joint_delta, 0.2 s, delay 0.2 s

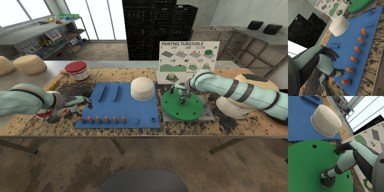R joints 66 67 -59 108 83 -63 46, 535 -193 935, -1 0 -100, 87 50 0, 70, tips 19 -9 103, 20 73 105, 6 74 105. L joints 89 105 -93 136 84 -42 43, 400 283 974, 0 0 -100, -88 48 0, 40, tips 13 -13 105, 20 -66 105, 5 -66 105. Torso joints 238. Base. Head 0 40. Camera 142 1 1362, 67 0 -74, 0 -100 0

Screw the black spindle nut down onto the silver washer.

R468553517496532542423481t496520501i500500500m500500500 L502493501499498494509501t499500500i500500499m500500500 B500500501 E500500
